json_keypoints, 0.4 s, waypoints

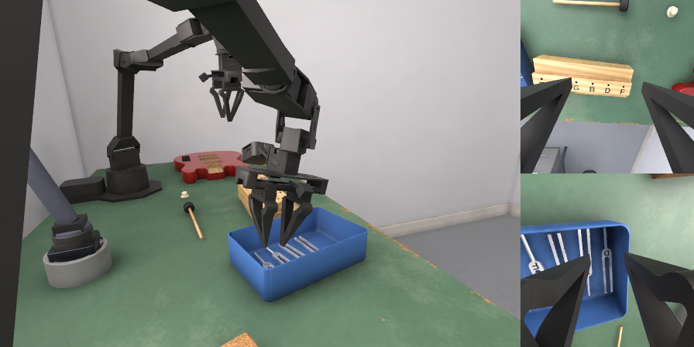R 307 -185 88, -26 -7 -96, -95 -16 27, 32. L 331 139 257, 0 7 -100, 0 100 7, 66. Camera 152 -547 302, 34 90 -27, 93 -36 -4
{"right": {"points": [337.7, -176.6, 203.2, 331.2, -180.5, 80.7, 281.8, -188.9, 94.6]}, "left": {"points": [330.4, 129.6, 376.5, 331.1, 181.4, 260.1, 330.8, 95.7, 253.7]}}

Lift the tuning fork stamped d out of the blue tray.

{"right": {"points": [337.2, -176.8, 200.5, 330.0, -179.6, 78.0, 280.9, -189.4, 92.1]}, "left": {"points": [330.4, 129.6, 376.3, 331.1, 181.3, 259.8, 330.7, 95.5, 253.5]}}
